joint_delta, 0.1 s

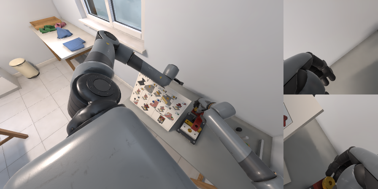R joints 46 30 -68 90 34 -50 34, 585 37 929, 0 -1 -100, 77 64 0, 25, tips 16 26 124, 26 69 124, 6 67 124, -13 40 62. L joints 58 75 -89 111 32 -64 91, 576 320 976, -7 18 -98, -94 -34 1, 35, tips 16 -21 124, 26 -72 125, 6 -73 125, -13 -40 67. Torso joints 789. Base. Head 50 55. Camera 96 54 1533, 37 44 -82, 77 -64 0

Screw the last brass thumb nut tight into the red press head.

R514514495498563532426481t502519495i499492498m500493498r500500502 L500501500501500500500499t500500500i500500500m500500500r500500500 B500500500
